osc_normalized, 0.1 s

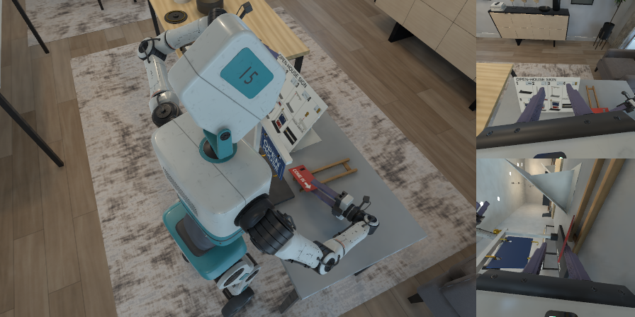R 452 -126 76, -8 99 -13, 1 -13 -99, 47. L 512 272 492, 73 -22 -65, -16 -98 14, 56. Base. Camera -178 -394 1190, 35 43 -83, 78 -63 0

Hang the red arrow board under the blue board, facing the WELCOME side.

[0.000, 0.000, 0.000, 0.000, 0.000, 0.000, 0.90, 0.000, 0.000, 0.000, 0.000, 0.000, 0.000, 0.13, 0.000, 0.000, 0.000]
